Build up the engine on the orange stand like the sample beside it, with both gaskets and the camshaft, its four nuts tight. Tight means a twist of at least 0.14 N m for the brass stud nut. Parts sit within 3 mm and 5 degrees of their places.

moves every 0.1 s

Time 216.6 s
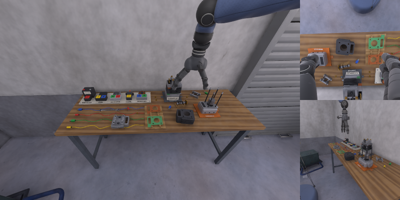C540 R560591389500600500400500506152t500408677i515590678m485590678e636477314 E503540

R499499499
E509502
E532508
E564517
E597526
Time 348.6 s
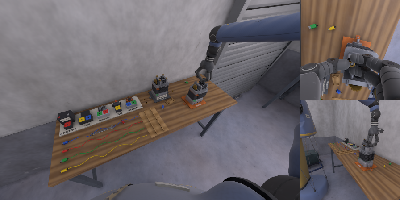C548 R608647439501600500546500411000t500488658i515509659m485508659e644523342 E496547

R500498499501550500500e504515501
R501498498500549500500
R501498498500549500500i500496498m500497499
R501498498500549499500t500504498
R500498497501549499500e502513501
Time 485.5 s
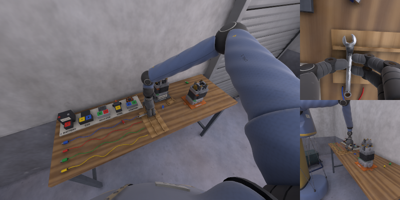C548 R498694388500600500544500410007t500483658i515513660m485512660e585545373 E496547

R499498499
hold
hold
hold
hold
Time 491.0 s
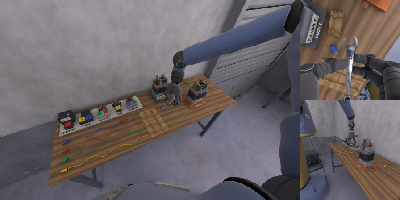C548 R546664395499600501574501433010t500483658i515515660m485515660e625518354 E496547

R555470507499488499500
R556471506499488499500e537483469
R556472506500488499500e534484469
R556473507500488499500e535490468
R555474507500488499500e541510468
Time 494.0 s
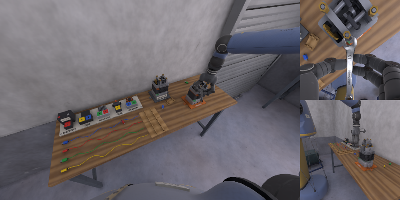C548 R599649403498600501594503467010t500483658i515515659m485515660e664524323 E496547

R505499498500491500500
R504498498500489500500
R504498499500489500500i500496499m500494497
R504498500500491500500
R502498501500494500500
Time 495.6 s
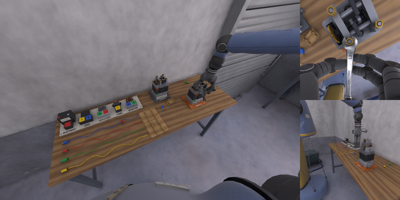C548 R600649406497600500598503479010t500483658i515515660m485515660e664526324 E496547

R490499501500520500500
R489498502501520500500e495502506
R490498502501520500500
R491498503500520500500
R491499503500520500500
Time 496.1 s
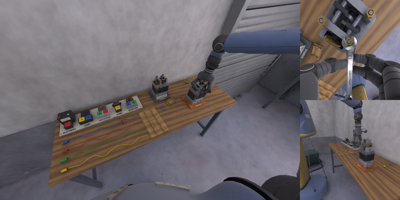C548 R596649408497600502585503447010t500483658i515515660m485515660e662527326 E496547

R491498504500518499500
R494498502500511500500
R497498501500504500500
hold
hold
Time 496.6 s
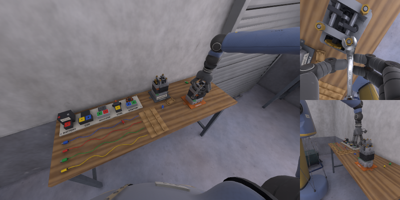C548 R594649409498600502574503433009t500484658i515515660m485516660e661528328 E496547

R500498498500496500500
R501498497500493500500
R500498497500494500500
R499498497
R498498495
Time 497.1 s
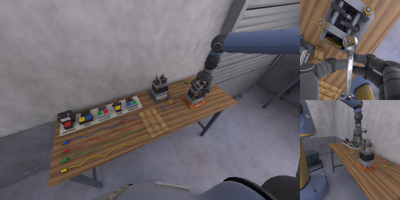C548 R594649408498600502579503438009t500483658i515515660m485515660e662528327 E496547

R497498493t500505498i500495497
R497498492
R496498492
R496498492
R496498492e501500499
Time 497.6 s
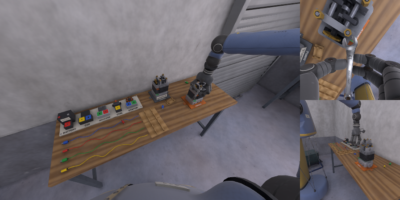C548 R593649404498600502579503438009t500483658i515515660m485515660e663528326 E496547

R497498493e501500499
R498498495
hold
hold
hold
R498491499500502500500
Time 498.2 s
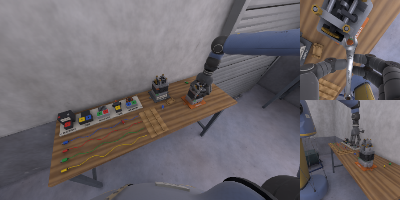C548 R592649403498600502579503438009t500483658i515515660m485515660e663528325 E496547

R499485500500505500500
R502483505500514500500
R504484512500524500500e496496503
R507487520500533499500
R510490525500539499500
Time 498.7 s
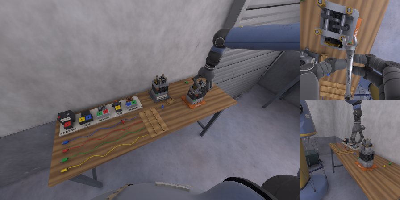C548 R594642408499600503552503415009t500483658i515515660m485515660e662525326 E496547

R511493526500542499500
R511494527501542499500e490503512
R510495527501542499500e489503513
R511496526501543499500e485495514
R511497526501542499500e483493515
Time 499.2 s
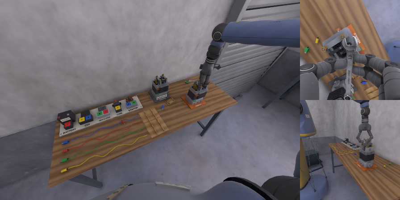C548 R601640423501600502474503404009t500483658i515515660m485515660e656525332 E496547

R511495528501543499500e484502516
R511497527501543499500e485510517
R511499527501542499500e483510518
R511499528501543499500e478501519
R511500527501542499500e477501519
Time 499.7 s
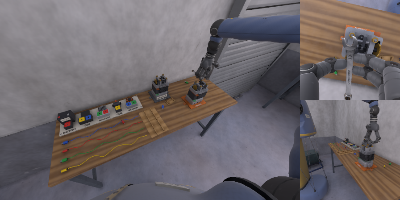C548 R608640439503600501411503454009t500483658i515515660m485515660e646526341 E496547

R510499527501542499500e479511519
R510502526501542499500e478516520
R511505524501540499500e475507519
R509506521501535499500e476509518
R505507513501525499500e484513513
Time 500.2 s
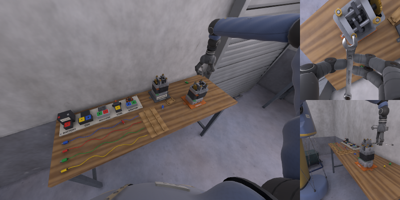C548 R614642454503600498404504529009t500483658i515515660m485515660e635530351 E496547

R502509505501514499500
R500504501501506499500
hold
hold
hold
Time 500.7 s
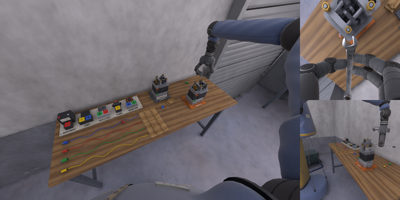C548 R615646456504600498409504541009t500483658i515515660m485515660e633532352 E496547

R499498498
R498500496
R497501495
R498502496499500498500
R498502498499500496500
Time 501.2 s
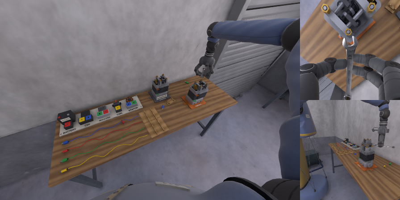C548 R615647455505600498409505541009t500483658i515515660m485515660e633533352 E496547

R498503499499500497500
R499503499
R500502499
R499501498
R499500497
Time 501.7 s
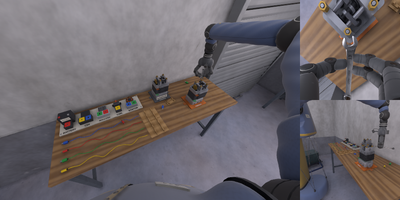C548 R615649455507600497409508541009t500483658i515515660m485515660e631534354 E496547

R499498495
hold
R499497497
R496498498500499500500
R494498498500497500500
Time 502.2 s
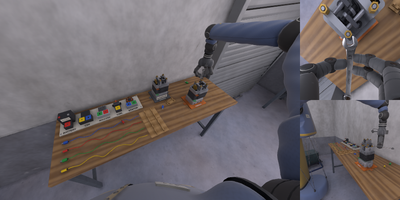C548 R614649454507600497409508541009t500483658i515515660m485515660e632534353 E496547

R493498499500494500500
R494498499500491500500t500506496i500497499
R493498499500490500500
R493498499500490500500
R493498499500490499500
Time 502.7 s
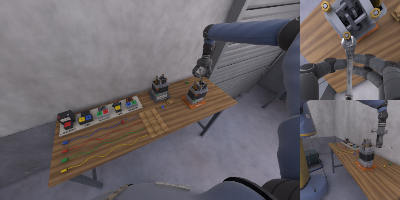C548 R611649454508600498404508525010t500483658i515515660m485515660e632533353 E496547

R495498497500492499500
R497498495501495500500
R499498494
R501498494500500500500
R500498494
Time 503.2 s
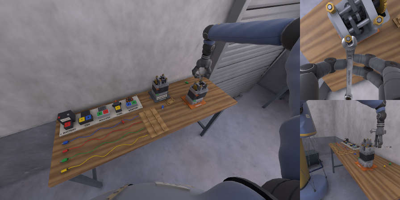C548 R610649452508600499402508517009t500483658i515515660m485515660e633532352 E496547

R500498494500500500500
hold
R499497498
Re494501504
hold
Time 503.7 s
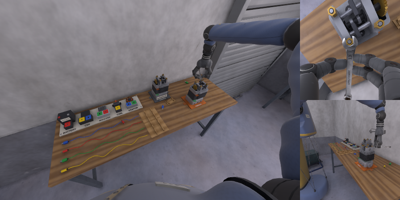C548 R611649451508600499402508517009t500483658i515515660m485515660e634531351 E496547

hold
R503498498500509500500
R507498497500517500500
R508498496500520500500
R508498496500521500500
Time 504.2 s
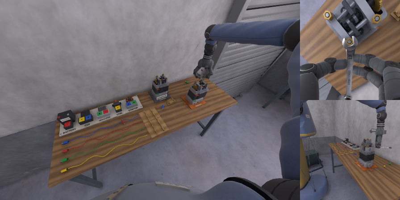C548 R613649450507600497407508537009t500483658i515515660m485515660e635533351 E496547

R508498495500521500500
R508498494500520499500e497501502
R507498494500520499500e496494501
R506497493500520500500e499501501
R507498492500521500500e503507499
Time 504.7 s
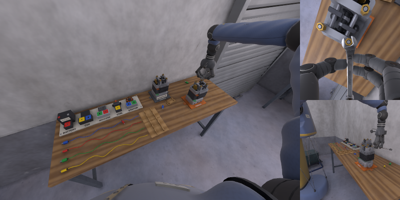C548 R617649448506600494428508569010t500484658i515515660m485516660e637532350 E496547

R507499492500519500500
R504498494500512500500
hold
Rt500505498i500496498m500492496
hold
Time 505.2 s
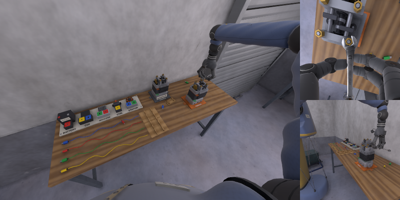C548 R619649446505600493442508581009t500484657i515515660m485516660e639533349 E496547

R500498498500499500500
R499498499500496500500
R498498501500493500500
R498498501500494500500
R499498501
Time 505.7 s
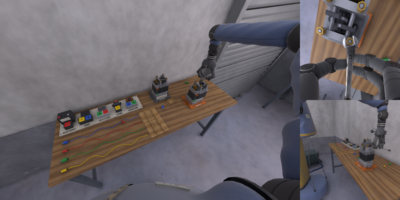C548 R619649447505600493437509577009t500484658i515515660m485515659e638533350 E496547

R501498502
R502498504
R503498505
R503498506
R503498506
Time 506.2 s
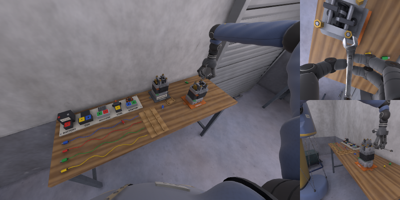C548 R621649450505600493436508577009t500484658i515515660m485514659e635534351 E496547

R503498505
R502498503t500505497i500495498m500496499
R501498502t500503499i500496499m500498501
Rt500503499i500496499
Rt500503499m500496499
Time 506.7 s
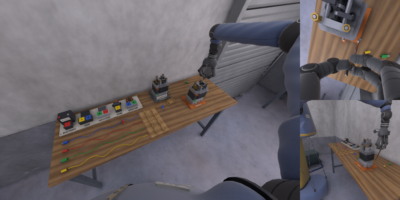C548 R622649452505600493436508577000t500489656i515508657m485510658e633534352 E496547

Rt500504499i500497500m500495498
hold
R499496498m500494498
R499490498t500505498i500498500m500493497
R499484498500501500500
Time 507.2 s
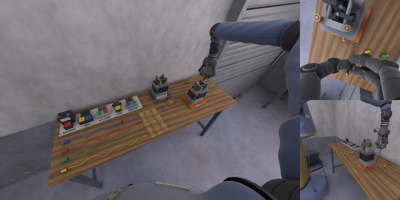C548 R622647452505600494436508577000t500490657i515506658m485510659e634534352 E496547

R502480492500504500500m500492496e502493497
R506480484500508500500e509486491
R512483473500511500500e520484482
R515490464500513500500e529493477
R515501464500513500500e529504478
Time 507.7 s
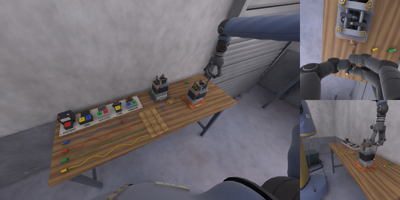C548 R628640439504600494452508587000t500490657i515506658m485510660e645526343 E496547

R513509471499512501500
R507512483499508501500
R501511494499504500500t500506497i500499500m500491495
R498505498
hold
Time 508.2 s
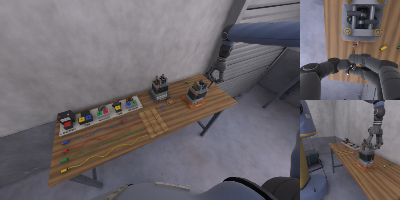C548 R631646433503600492461509592000t500490658i515506658m485510660e651529337 E496547

R500497498
R500498498
hold
Rm500490494
hold
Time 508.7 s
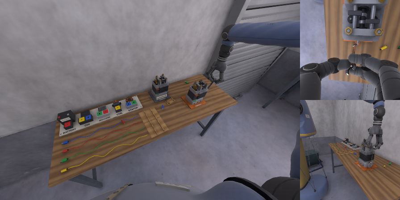C548 R631646434503600492461509592000t500490658i515506658m485510660e652530338 E496547

R498498500
hold
hold
Rt500505497i500500501m500490493
hold
R502499501
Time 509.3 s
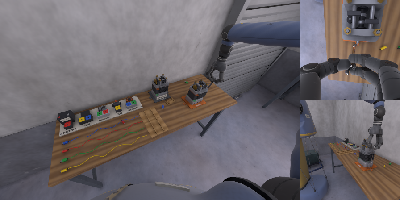C548 R631646434503600492461509592000t500490658i515506659m485510660e651530338 E496547

R507503505
R509506507501494500500
R510506508501482500500
R510505507500473500500e489499509
R507503505500468499500
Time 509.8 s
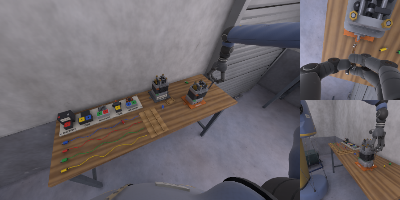C548 R636650438504600493440508580000t500490658i515506659m485510660e648530340 E496547

R504501504501466499500
R504501503501466500500
R505501503500466500500
R505502503500466500500e499505502
R504502503501466500500e501505501
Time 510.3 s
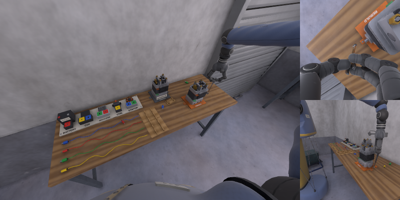C548 R639652441508600498404508526000t500490658i515506659m485510660e648528340 E496547

R505502502501466499500e504509499
R504500503501466499500e504510499
R504502503500466500500e504512499
R505502503500466500500e504512499
R505502503500465500500e505513498
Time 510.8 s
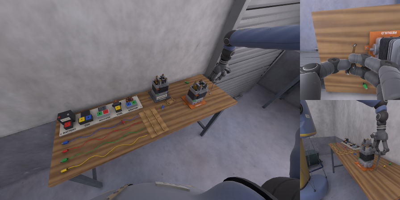C548 R642653443508600503405509469000t500490658i515506659m485510660e652531338 E496547

R505502503500465500500e505514498
R505501503501466500500
R505501503501466500500e503509499
R505501503500466500500e500510502
R505502503500466500500e501512501
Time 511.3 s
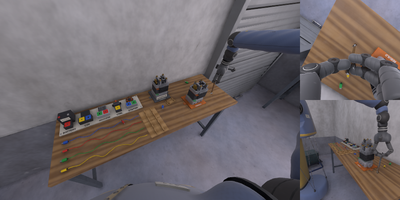C548 R645655446505600508445509417000t500490658i515506659m485510660e655535336 E496547

R504502503501465500500e500512503
R505502503501466499500e498509504
R505501504501466499500e497511505
R505501503500466500500e496509505
R505502503500466500500t500504498m500489492e493508508
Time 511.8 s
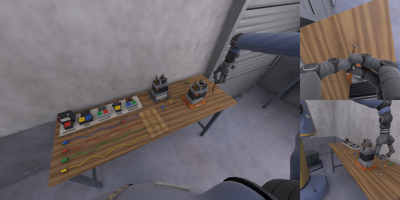C548 R649658449499600509514509401000t500490658i515506659m485510660e655538335 E496547

R505501504501466500500e492509509
R505502503501465500500e490509511
R504501503500469500500e489511512
R504500503500476500500e490513511
R503501501500485499500e490511510
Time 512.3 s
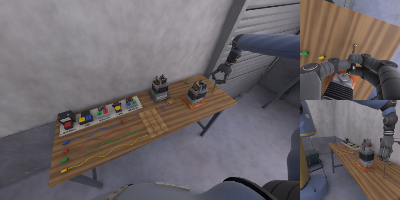C548 R651660451494600508563509423000t500490658i515506659m485509659e653542339 E496547

R501499500501493499500
R499497499
hold
Rt500505498i500501501m500490493
hold
hold
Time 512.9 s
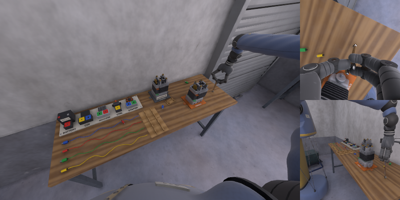C548 R652660452494600508571510430000t500490658i515506660m485509659e653542338 E496547

R499498498
hold
hold
hold
R500499496502500500500
R500500494506500500500
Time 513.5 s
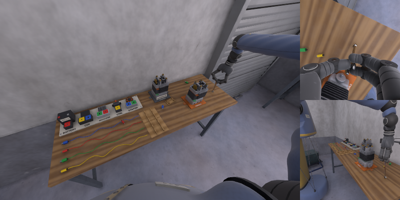C548 R652660451494599509571510430000t500490658i515506660m485509659e654542337 E496547

R500501490510500500500
R499501487513500500500
R498503484515500500500
R498505482516500501500
R498506481517500501500
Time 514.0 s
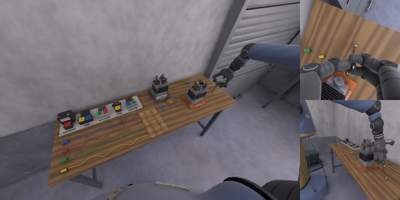C548 R652663446495596529571524433000t500490658i515506660m485509659e673545315 E496547

R498508481517500500500
R498509480517499500500
R498511480517499501500
R498513480517500501500
R498514480516500501500
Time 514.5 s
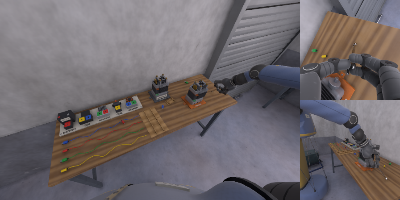C548 R652669437495581559571544445000t500490658i515506660m485509659e687554290 E496547

R499514481516499500500
R499515483515499500500
R499515485514500500500
R499513486512500500500
R499510490510500500500
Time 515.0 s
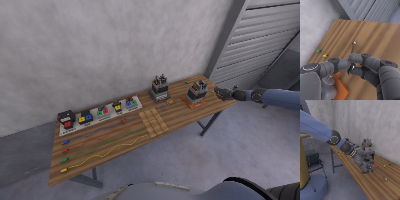C548 R651677429495564577571556458000t500490658i515506660m485509659e692560277 E496547

R499508493507500500500
R500511492e499503503
R500515489
R499515491t500504498i500497497
R499515492e498511503
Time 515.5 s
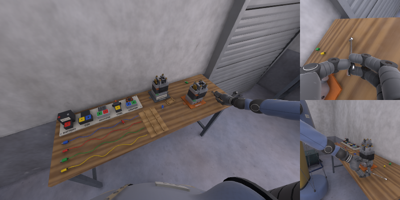C548 R652684425495559581571559461000t500489659i515506660m485510659e692562277 E496547

R499511494
R499509495
R498503498
hold
hold
hold
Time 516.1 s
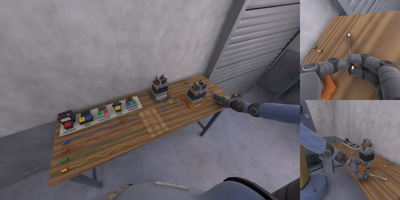C548 R651689423495558581571559462000t500488659i515504658m485510659e692565277 E496547

R500499499t500503499m500494497
Rt500500499m500499500
R499500498t500498500i500502500m500501500
R499499497t500497500i500503500m500503500
R499498496t500496500i500505500m500504499
